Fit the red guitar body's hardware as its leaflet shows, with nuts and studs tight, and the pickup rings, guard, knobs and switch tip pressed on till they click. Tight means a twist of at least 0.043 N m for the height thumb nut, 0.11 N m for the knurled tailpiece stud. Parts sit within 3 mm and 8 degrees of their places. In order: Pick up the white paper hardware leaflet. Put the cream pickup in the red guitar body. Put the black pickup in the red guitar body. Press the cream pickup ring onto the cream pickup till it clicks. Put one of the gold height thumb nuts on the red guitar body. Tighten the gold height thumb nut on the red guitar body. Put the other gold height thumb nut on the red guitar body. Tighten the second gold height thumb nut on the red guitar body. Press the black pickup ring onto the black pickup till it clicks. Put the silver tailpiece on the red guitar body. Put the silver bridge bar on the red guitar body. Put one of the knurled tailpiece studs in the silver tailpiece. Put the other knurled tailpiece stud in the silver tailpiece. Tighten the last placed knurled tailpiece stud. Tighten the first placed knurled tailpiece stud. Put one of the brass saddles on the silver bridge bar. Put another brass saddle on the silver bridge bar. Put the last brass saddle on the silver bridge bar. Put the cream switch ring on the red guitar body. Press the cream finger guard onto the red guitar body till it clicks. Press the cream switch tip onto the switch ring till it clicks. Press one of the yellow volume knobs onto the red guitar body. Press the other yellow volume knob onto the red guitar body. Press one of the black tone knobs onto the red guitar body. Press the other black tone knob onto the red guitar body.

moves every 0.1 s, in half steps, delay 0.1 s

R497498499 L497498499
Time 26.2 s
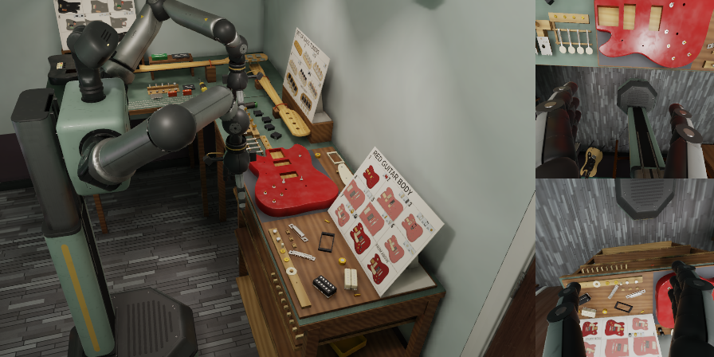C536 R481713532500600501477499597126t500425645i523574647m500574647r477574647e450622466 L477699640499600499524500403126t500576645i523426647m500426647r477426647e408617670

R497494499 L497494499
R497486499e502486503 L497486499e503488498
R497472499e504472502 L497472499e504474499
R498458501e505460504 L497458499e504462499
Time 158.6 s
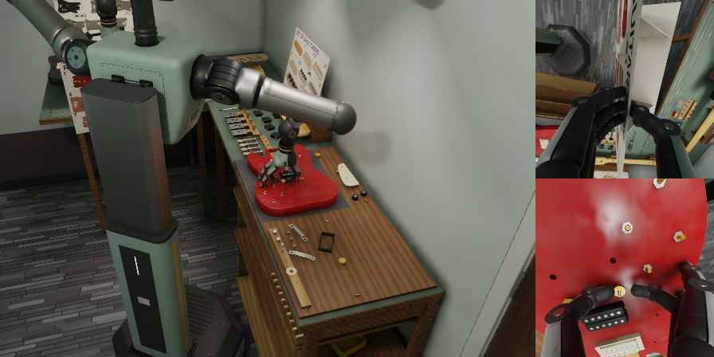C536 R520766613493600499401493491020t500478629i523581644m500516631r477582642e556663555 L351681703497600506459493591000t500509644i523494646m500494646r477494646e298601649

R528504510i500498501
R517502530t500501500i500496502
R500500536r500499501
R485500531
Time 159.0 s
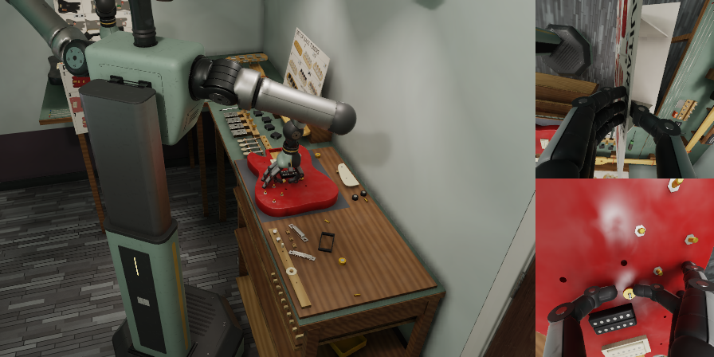C536 R523767615492600499401492491021t500481629i523583643m500519631r477583642e556663554 L350681702497600506459493591000t500509644i523494646m500494646r477494646e299601649

R472500511i500496502m500496500
R472498487m500498500
R482500469
R500502460
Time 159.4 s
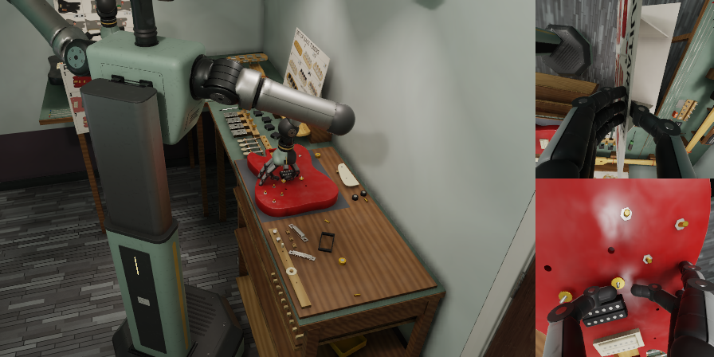C536 R519766617493600500401493491019t500480630i523581644m500515631r477582642e555665557 L351681703497600506459493591000t500509644i523494646m500494646r477494646e299601649

R513506461i500499501
R522506486t500504499
R527504509t500502499
R516502528i500497502
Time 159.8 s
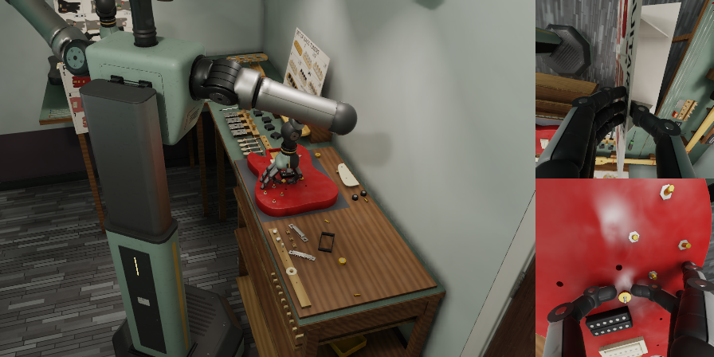C536 R522767612492600499401492491017t500481629i523584642m500515631r477583642e556662553 L350681702497600506459493591000t500509644i523494646m500494646r477494646e298601649

R500500536i500497502
R485500531i500498501
R474500512t500499500i500498501
R472498487r500498500
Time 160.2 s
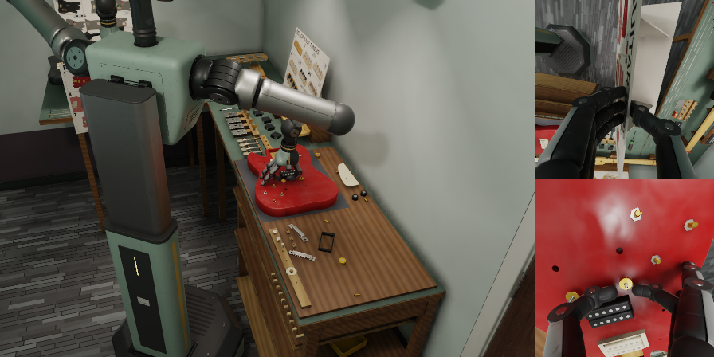C536 R521767618492600499401492491017t500481629i523584643m500516631r477583642e555665557 L351681703497600506459493591000t500509644i523494646m500494646r477494646e299601649

R481498467
R498502461
R513504461t500504500r500501500
R523504487t500505500i500499500
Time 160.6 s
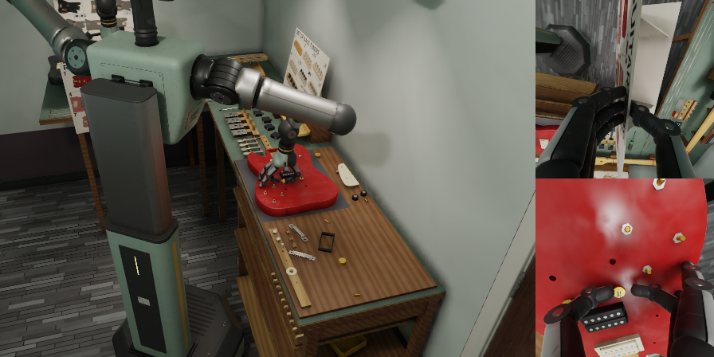C536 R520766613493600499401493491020t500478629i523584643m500516631r477581642e555664555 L351681702497600506459493591000t500509644i523494646m500494646r477494646e298601649

R529504512t500503500r500500501
R517502530t500501500i500497501r500499501e499508524
R500500536i500494502e497514533
R484500530i500494502r500498501
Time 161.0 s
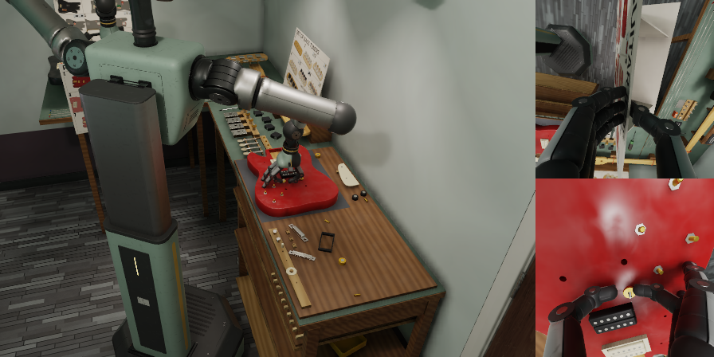C536 R523767614492600499401492491020t500481629i523584642m500518631r477584642e556663554 L350681702497600506459493591000t500509644i523494646m500494646r477494646e299601649

R472500509r500498501
R472498487t500499500
R481500467i500498501
R498502461
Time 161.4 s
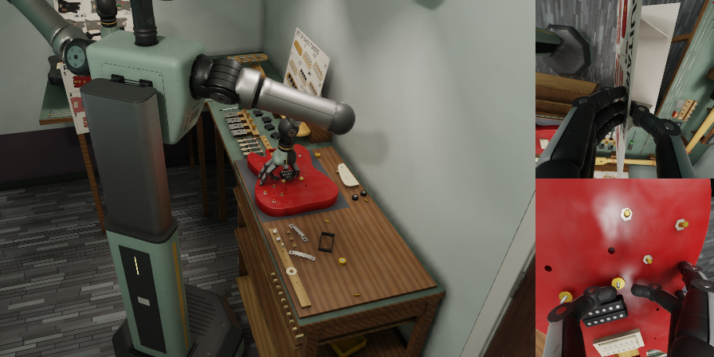C536 R519766617493600500401493491019t500479630i523579644m500516631r477582643e555665557 L351681703497600506459493591000t500509644i523494646m500494646r477494646e299601649

R513506461t500503499i500499501r500500499
R523504485t500504499
R528504510
R516502528
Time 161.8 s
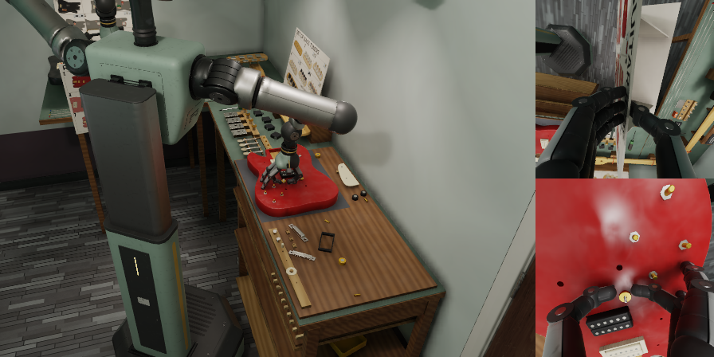C536 R522766612492600500401492491018t500480629i523582643m500516631r477582642e556662553 L350681702497600506459493591000t500509644i523494646m500494646r477494646e298601649

R498500537i500494503r500499501
R484500530i500494503
R472502509i500495503r500500501
R472500487
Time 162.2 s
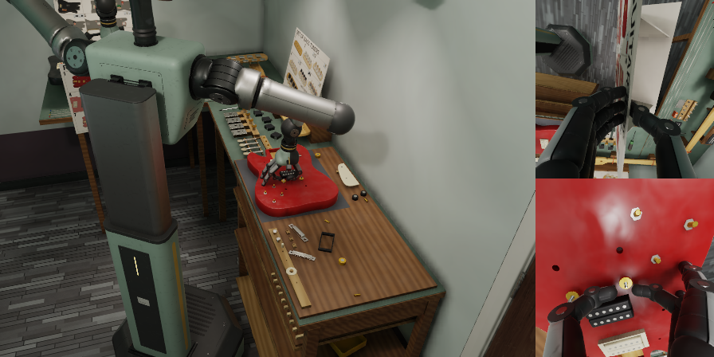C536 R521766618492600499401492491018t500481629i523580644m500516631r477582642e555665557 L351681703497600506459493591000t500509644i523494646m500494646r477494646e299601649

R481500467
R497504459t500501499i500500501
R511506459i500501500
R522506483t500504499
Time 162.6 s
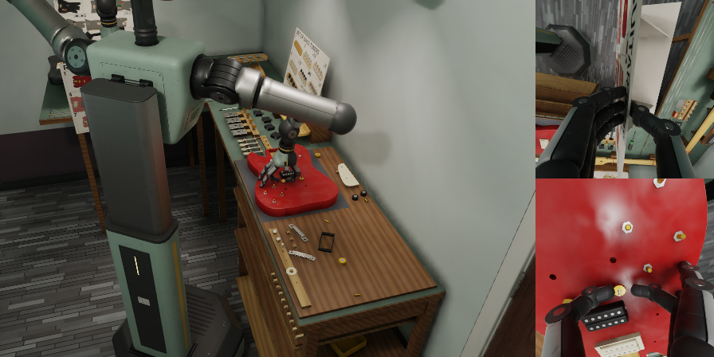C536 R520766615492600500401492491020t500478630i523580645m500516631r477582643e556663555 L351681703497600506459493591000t500509644i523494646m500494646r477494646e298601649

R527504509i500498501
R516502528t500501500i500497501
R500502536r500499500
R484500530i500498501
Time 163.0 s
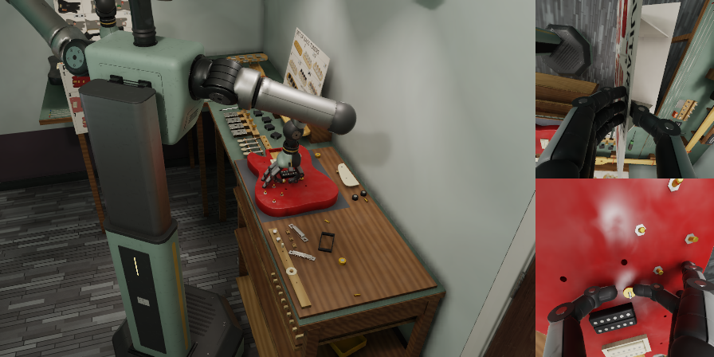C536 R523766615492600499401492491021t500481629i523583643m500519632r477583642e556663554 L350681702497600506459493591000t500509644i523494646m500494646r477494646e299601649

R472500509i500498501
R472500487
R481500467i500498501
R500500460
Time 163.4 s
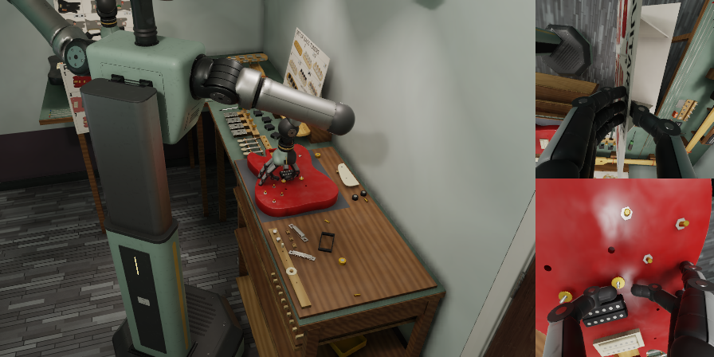C536 R519766618493600500401493491019t500480629i523582643m500516631r477582642e555665557 L351681703497600506459493591000t500509644i523494646m500494646r477494646e299601649

R511504459
R510504486
R504502514
R500502522
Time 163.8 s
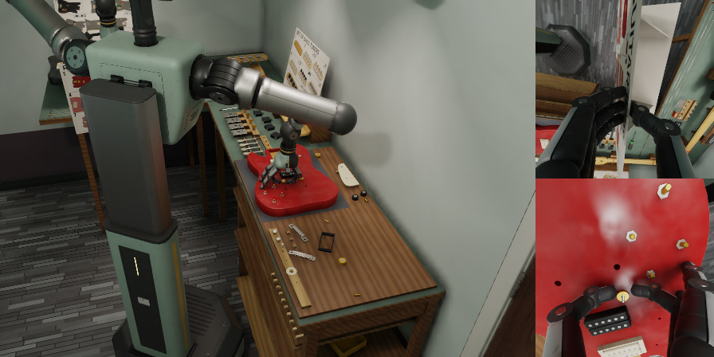C536 R521766613493600499401493491018t500481629i523583643m500516631r477583642e556662553 L350681702497600506459493591000t500509644i523494646m500494646r477494646e298601649

hold
R501500504
Ri500496502
Rr500499501
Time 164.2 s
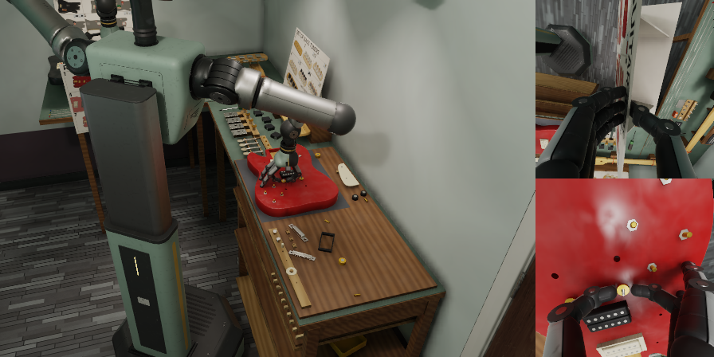C536 R521767615492600499401492491017t500481629i523584643m500516631r477583642e555664555 L351681703497600506459493591000t500509644i523494646m500494646r477494646e299601649

R501500487
R505500475i500496502
R513502484i500496502
R520502506
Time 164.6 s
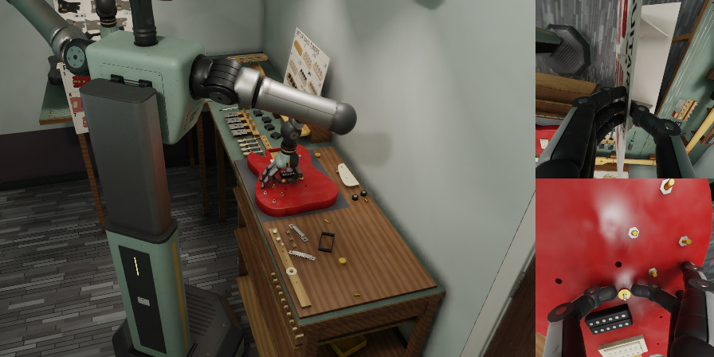C536 R522766613492600499401492491017t500481629i523583643m500516631r477583642e556663553 L350681702497600506459493591000t500509644i523494646m500494646r477494646e299601649

R514502525i500495502r500498501
R500500536m500499500
R485500531i500495502m500497499
R474500512i500496502m500496499
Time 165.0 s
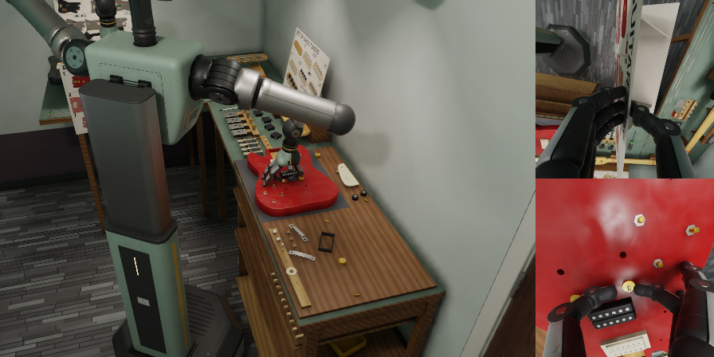C536 R522766617492600499401492491020t500481629i523581643m500518632r477582643e555664556 L350681702497600506459493591000t500509644i523494646m500494646r477494646e299601649

R472500487i500496502
R481500467i500498501m500499500
R499502458i500500501r500500499
R513506461
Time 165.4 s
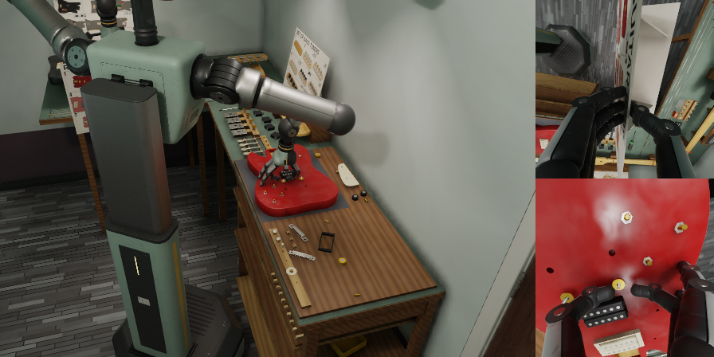C536 R519766616493600500401493491021t500477630i523579644m500515631r477582643e555665556 L351681703497600506459493591000t500509644i523494646m500494646r477494646e299601649

R523504485i500499501
R528504510i500497501
R517502530i500497501
R499500539i500496502r500499501
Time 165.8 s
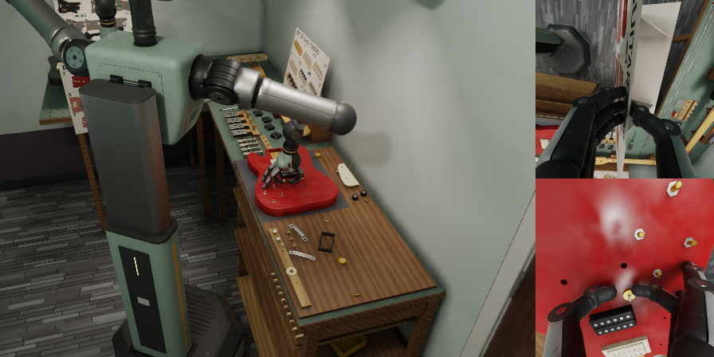C536 R523767613492600499401492491019t500481629i523584642m500517632r477583641e556662553 L350681702497600506459493591000t500509644i523494646m500494646r477494646e298601649

R485500531i500496502m500497499e497516533
R472502509m500496499r500500501
R471498485
R481500467
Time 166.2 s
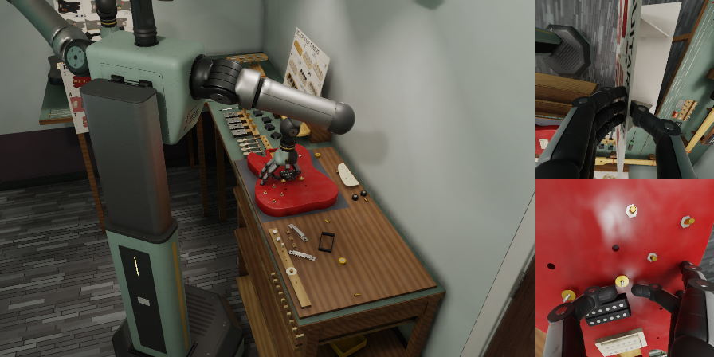C536 R520766618492600499401492491017t500481629i523581644m500516631r477582642e555665558 L351681703497600506459493591000t500509644i523494646m500494646r477494646e299601649

R499502458
R513504461i500499501
R523504485t500504499
R528504510t500502499
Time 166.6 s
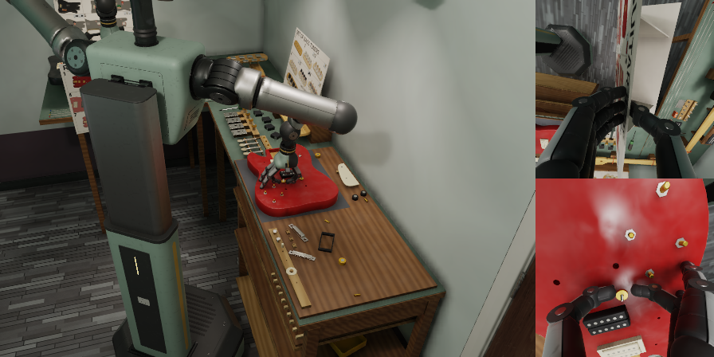C536 R521766612492600500401492491018t500480629i523583643m500515631r477583642e556662554 L350681702497600506459493591000t500509644i523494646m500494646r477494646e298601649

R517502530r500499500
R501500538i500496502r500499500
R485500531r500498500
R472500509t500499500i500497501
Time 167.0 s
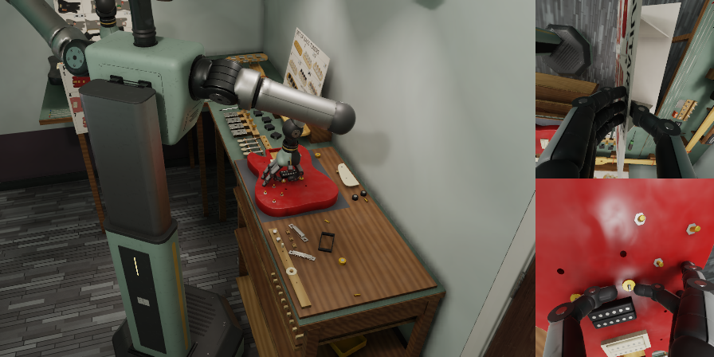C536 R523766618492600499401492491019t500481629i523583643m500518632r477583642e555664556 L350681702497600506459493591000t500509644i523494646m500494646r477494646e299601649

R471498485m500498499
R481500467i500498501
R499502458r500501500
R514504462t500504499m500501500
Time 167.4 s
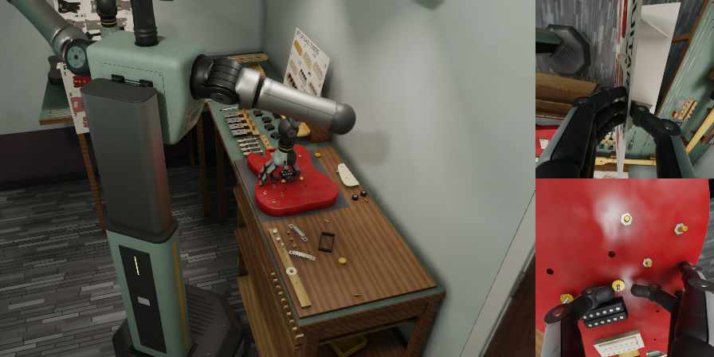C536 R519766616493600500401493491021t500477630i523581644m500515631r477582642e555664556 L351681703497600506459493591000t500509644i523494646m500494646r477494646e299601649

R525504486t500505499
R528502513t500502500
R516502528r500499501
R500502536m500499500
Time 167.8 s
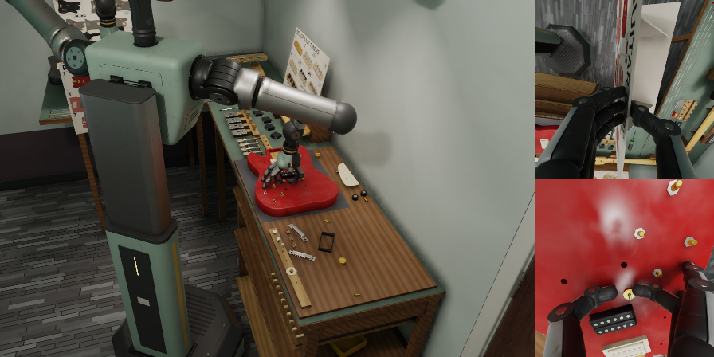C536 R523767613492600499401492491020t500481629i523584643m500519632r477583642e556662553 L350681702497600506459493591000t500509644i523494646m500494646r477494646e299601649

R484500530m500495499 Lt500478487m500513493r500514493
R472500509i500496502m500495499
R471498485
R481500467m500499500r500499500
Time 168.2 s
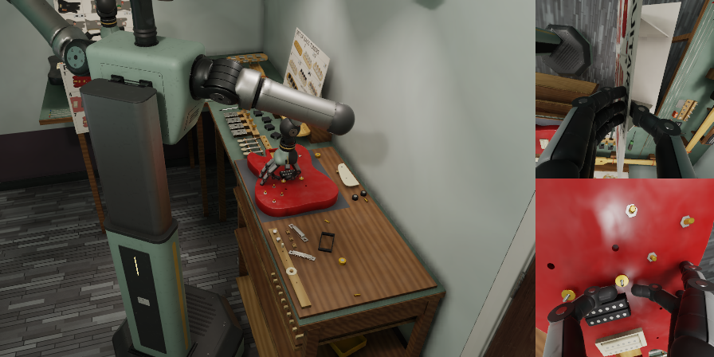C536 R520766618492600499401492491017t500481629i523581644m500516631r477583642e555665558 L351681703497600506459493591000t500509644i523494646m500494646r477494646e299601649

R499502458m500501500
R514504462i500499500m500501500
R523504485t500504498r500501500
R528504510t500502499i500498501
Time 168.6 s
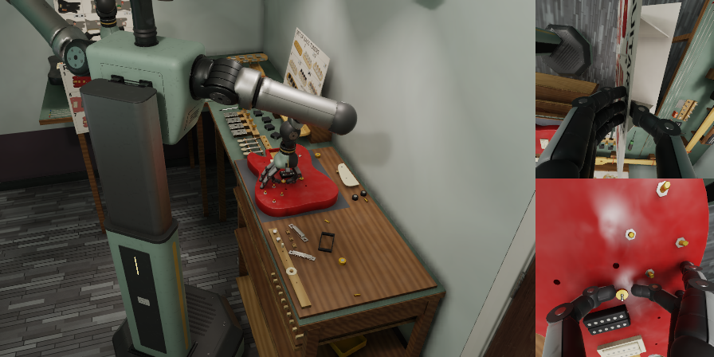C536 R521766612493600500401493491019t500480629i523583643m500516631r477582642e556662553 L350681702497600506459493591000t500509644i523494646m500494646r477494646e298601649

R516502528
R498500537
R484500530m500495499r500498501
R472500509i500497502m500495499
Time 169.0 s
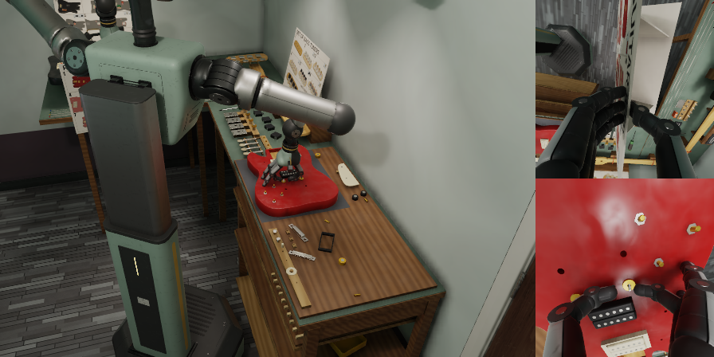C536 R522766618492600499401492491020t500481629i523582643m500518631r477583642e555664556 L350681702497600506459493591000t500509644i523494646m500494646r477494646e299601649

R473498484m500498499
R480500465
R497502459m500501500
R512504463i500499501
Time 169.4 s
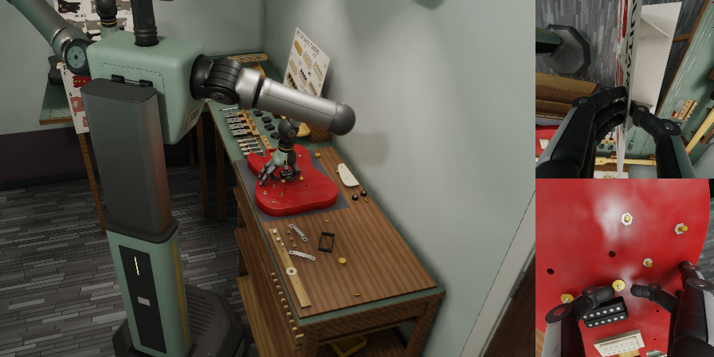C536 R519766615493600500401493491020t500477630i523582644m500515630r477582643e555665556 L351681703497600506459493591000t500509644i523494646m500494646r477494646e298601649

R522504486t500504499
R524504508i500499501
R513502527t500501500i500499500
R497500535r500499500
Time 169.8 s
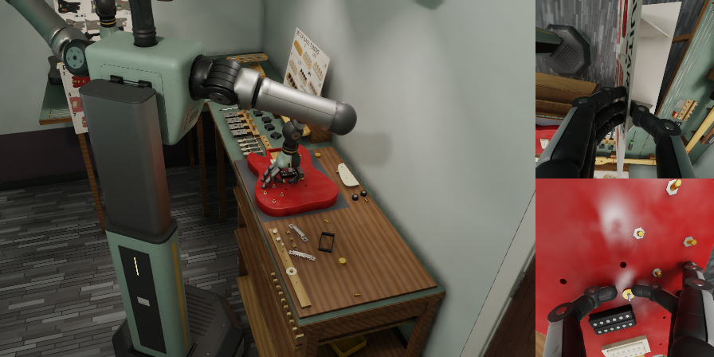C536 R523767613492600499401492491019t500481629i523585642m500517631r477584642e556662553 L350681702497600506459493591000t500509644i523494646m500494646r477494646e299601649

R486498533m500497499
R476500511i500496501
R478498485i500495502
R484500465t500499500
